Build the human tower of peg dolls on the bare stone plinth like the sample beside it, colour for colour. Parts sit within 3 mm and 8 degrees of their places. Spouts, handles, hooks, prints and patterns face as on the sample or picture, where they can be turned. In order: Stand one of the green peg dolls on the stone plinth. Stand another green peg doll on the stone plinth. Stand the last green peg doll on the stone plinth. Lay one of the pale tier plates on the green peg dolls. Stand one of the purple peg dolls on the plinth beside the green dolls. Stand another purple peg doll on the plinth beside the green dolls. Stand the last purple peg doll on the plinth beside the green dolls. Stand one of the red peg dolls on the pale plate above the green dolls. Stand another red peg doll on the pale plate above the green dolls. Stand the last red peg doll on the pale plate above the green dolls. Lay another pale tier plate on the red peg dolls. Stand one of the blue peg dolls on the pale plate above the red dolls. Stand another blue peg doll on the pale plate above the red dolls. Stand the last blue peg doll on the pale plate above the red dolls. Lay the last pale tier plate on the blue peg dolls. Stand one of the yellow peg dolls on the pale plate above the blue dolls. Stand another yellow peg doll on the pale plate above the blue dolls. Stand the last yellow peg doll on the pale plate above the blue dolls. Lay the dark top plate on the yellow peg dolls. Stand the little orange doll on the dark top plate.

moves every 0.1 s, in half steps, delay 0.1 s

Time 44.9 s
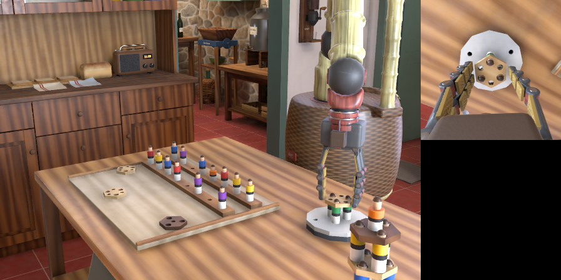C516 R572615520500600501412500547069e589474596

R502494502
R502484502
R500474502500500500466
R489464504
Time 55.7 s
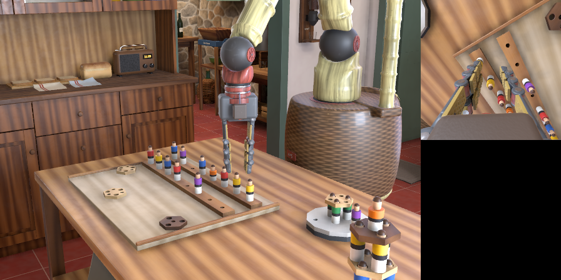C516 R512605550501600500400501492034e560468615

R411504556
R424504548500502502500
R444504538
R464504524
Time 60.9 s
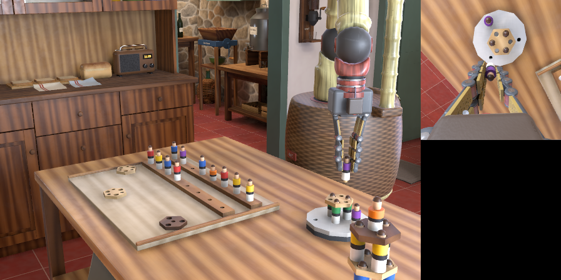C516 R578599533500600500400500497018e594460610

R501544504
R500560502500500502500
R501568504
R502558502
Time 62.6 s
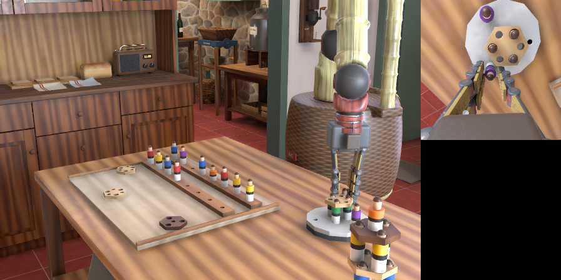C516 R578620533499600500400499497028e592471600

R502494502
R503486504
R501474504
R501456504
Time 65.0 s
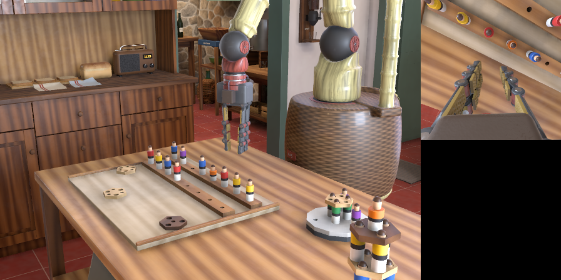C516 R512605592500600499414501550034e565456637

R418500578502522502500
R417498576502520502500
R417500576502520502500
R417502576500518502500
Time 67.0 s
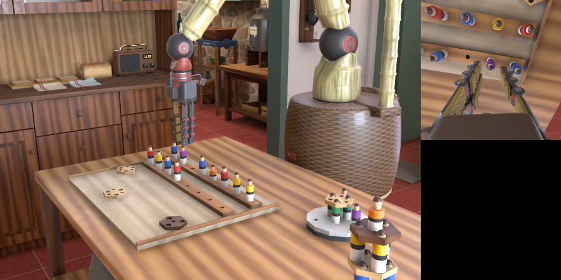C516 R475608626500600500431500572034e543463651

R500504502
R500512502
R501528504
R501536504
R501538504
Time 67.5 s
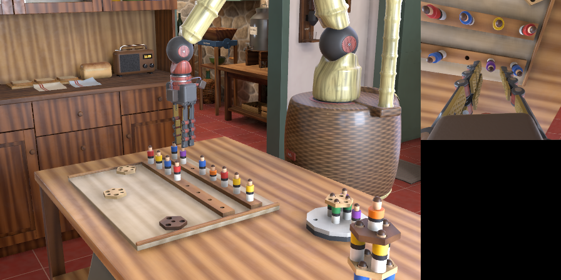C516 R475611626500600500431500572034e541465651

R500532502498500500466
R502524502
R503514504
R503506504
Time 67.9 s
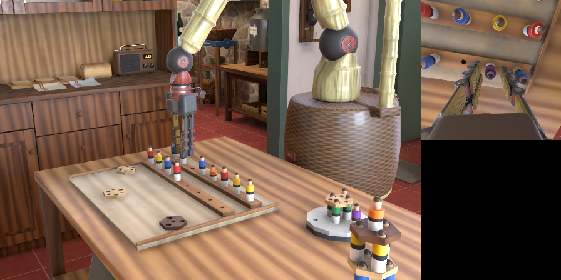C516 R474619626500600500431500573034e538469650

hold
hold
R500496502
hold
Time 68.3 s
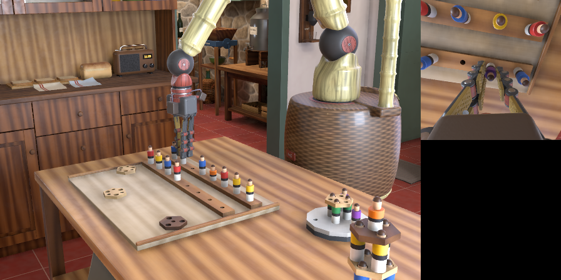C516 R475620626500600500431500572019e537470650

hold
hold
R502486502
R502472502
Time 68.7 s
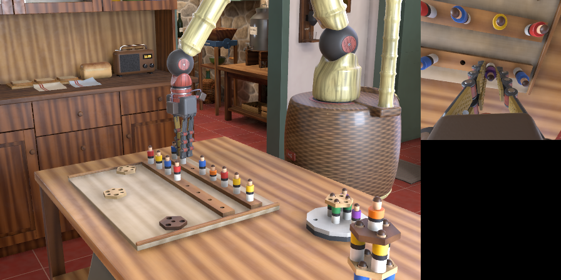C516 R474620626500600500431500572018e537470650

R505452497
R512440489
R522438475500504500500
R533444461500506498500
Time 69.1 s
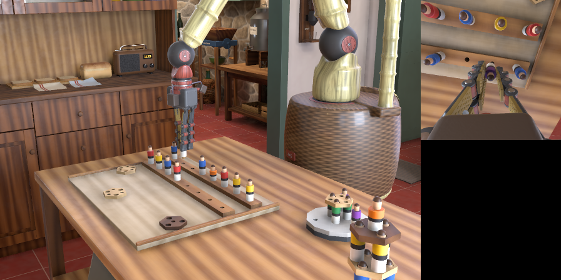C516 R475612625500600499431500572018e542465650

R546454444500510498500
R555458430500512500500
R566468422500516500500
R569474415500518498500
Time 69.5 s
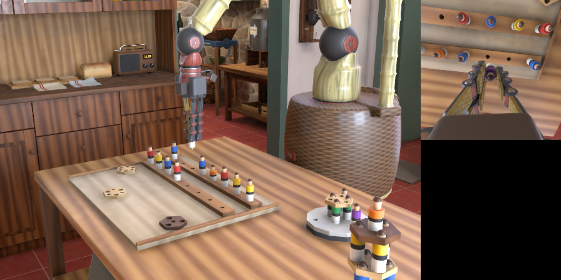C516 R484602614499600500436500577018e551459647

R573482414498520498500
R572488412498522498500
R574490412498522498500
R572490410498524498500
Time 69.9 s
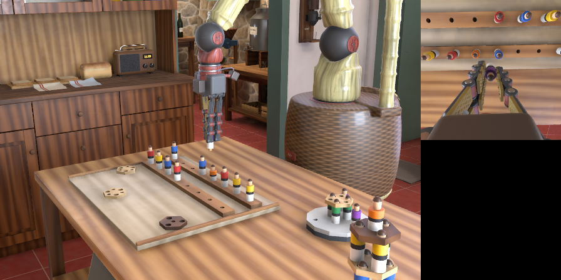C516 R499599596499600501447499585018e560456640

R574490410498524498500
R574492412498524498500
R574492412498524498500
R572492410498524498500
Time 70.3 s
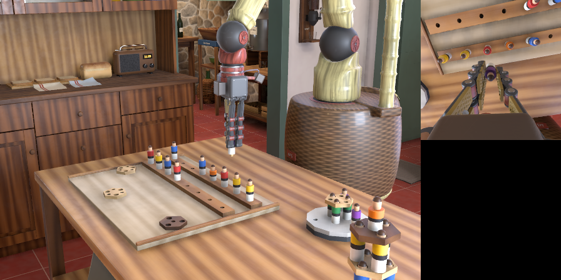C516 R513597577499600501462499593018e566456632

R572490410498524498500
R572492410498524498500
R574492410498524498500
R574492412498522500500
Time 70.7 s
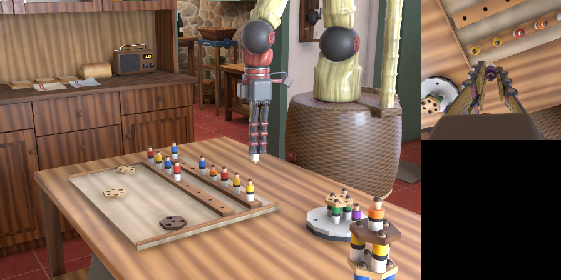C516 R528596558499600501479499598018e572457624

R574492412498522500500
R572494410498522498500
R572498410498520498500
R571502414500518498500
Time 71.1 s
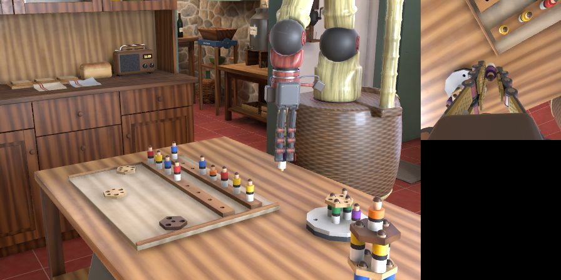C516 R543595539499600501495499600018e578460614

R564508424498514498500
R555512436498510498500
R535518460
R516516480498502500500
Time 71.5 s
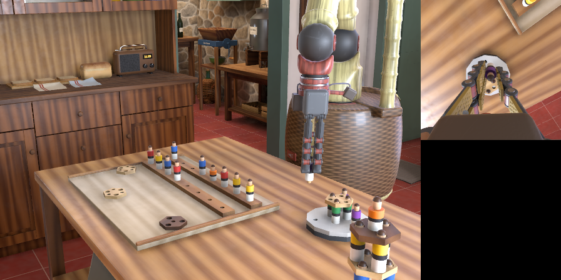C516 R556597523499600501505499600018e583466604

R505508495
R502500502
hold
hold
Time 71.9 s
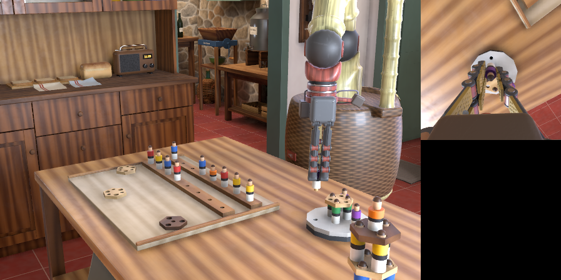C516 R559600520499600500506500600018e584468602

R502506502
R502520502
R503544504
R503560505
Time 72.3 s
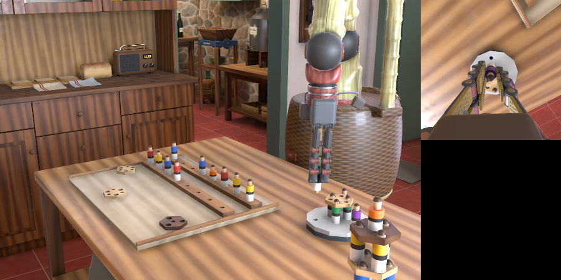C516 R559602520499600500506500600018e584469601

R503566505500500500500
R503560504
R500542502
R501526504
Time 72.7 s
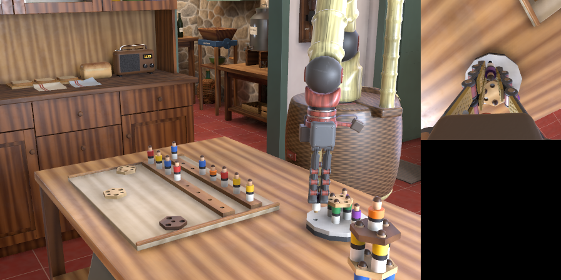C516 R559615520499600501506499600018e582476596

R501512504
R503510504
hold
hold
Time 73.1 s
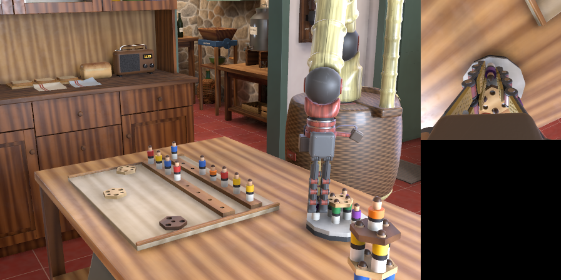C516 R559620520499600500506500600018e582479594

hold
R501498504500500500510
hold
hold
hold
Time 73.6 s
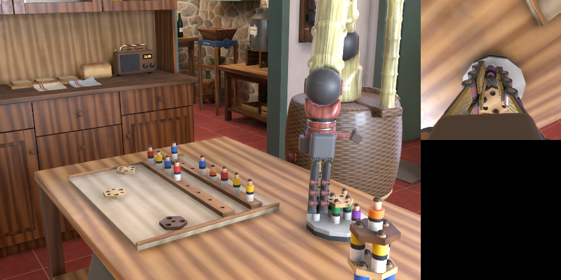C516 R559620520499600501506499600019e582479594

hold
hold
R500490502
R502478502
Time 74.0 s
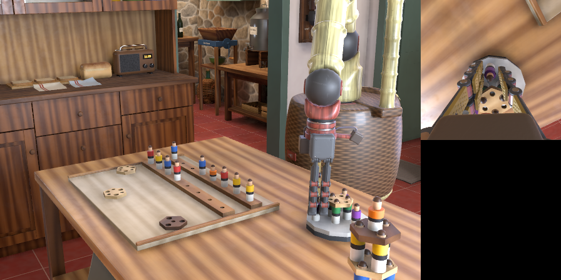C516 R559621520499600501506499600028e582479594

R502460502
R501442504
R490438512500500500506
R477446527500498500500
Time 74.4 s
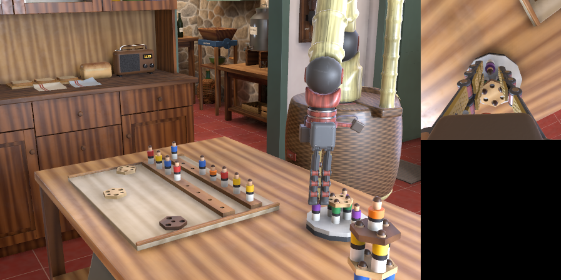C516 R559612520499600500506500600028e583475596

R456460547502496500500
R440470565500494500500
R428480578500492500500
R423488585500488500500
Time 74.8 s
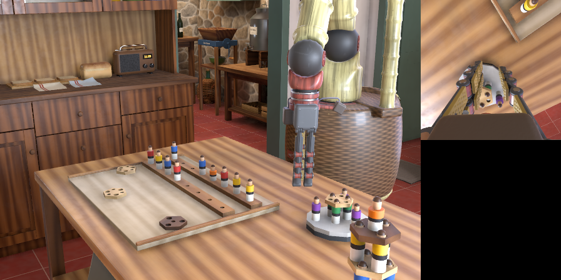C516 R549605530499600500503500600033e580468604

R421492585500488500500
R421496585500488500500
R422500587502488500500
R422502587502488502500
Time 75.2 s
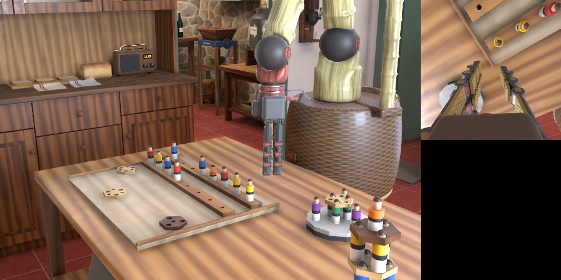C516 R532605548500600499494501600034e572464614

R422502587500488502500
R421502585500488502500
R426504580500490500500
R435506570500492502500
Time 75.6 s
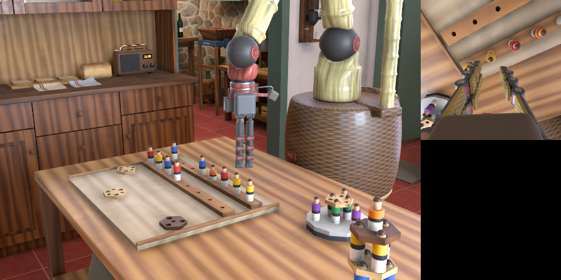C516 R516606565500600499486501599034e564462622

R450506555502494502500
R469506537502496502500
R484504520
hold
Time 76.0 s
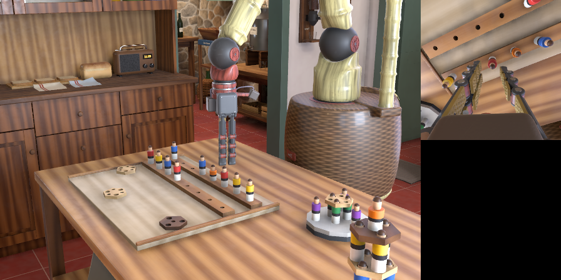C516 R506608575501600500482500598034e558463627

hold
hold
hold
R501504504
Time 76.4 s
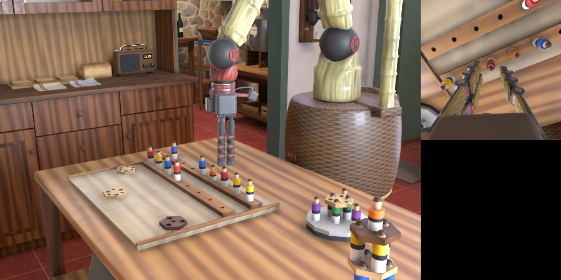C516 R506608575500600500482500598034e558463627

R501512504
R503528504
R502536502
R502540502
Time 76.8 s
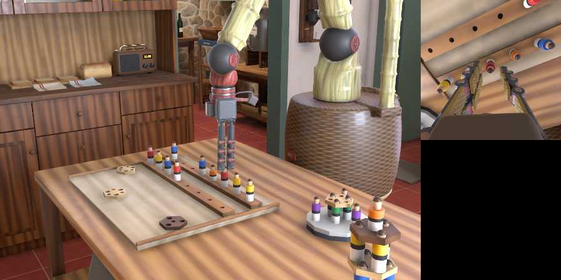C516 R506612575500600500482500598034e557465626

R502532502500500500466
R503522504
R503514504
R501506504
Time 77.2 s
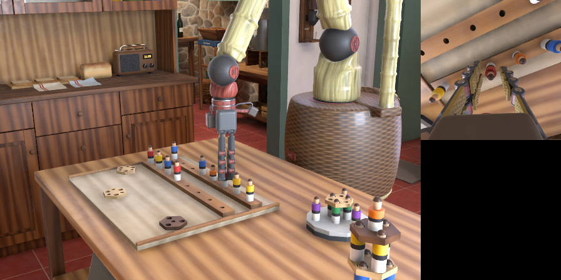C516 R506619575500600501482500598034e554469623

hold
hold
hold
hold
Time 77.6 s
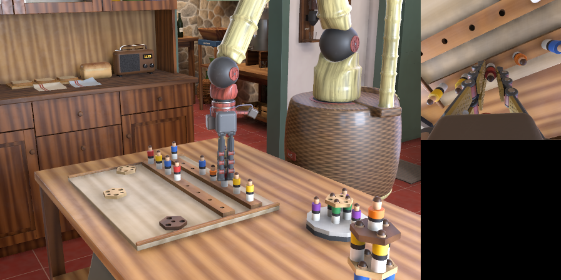C516 R506620575500600500482500598019e554470623

hold
R502486502
R502472502
R506452499
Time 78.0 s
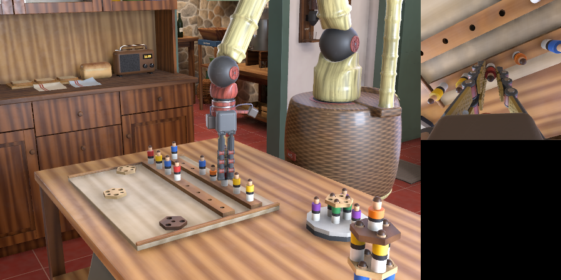C516 R506619575500600500482500598018e554470623

R511440496
R520434486
R530438478500498500500
R542446465
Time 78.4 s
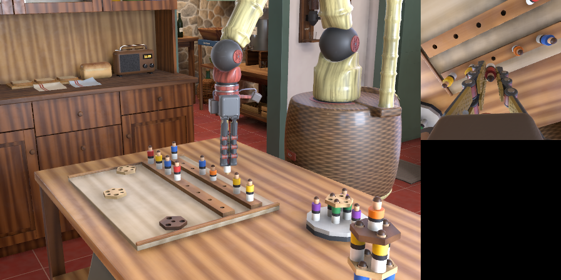C516 R509607573500600500482500598018e559464626

R551454459500498498500
R561460449500496498500
R570466443
R577474438500496500500
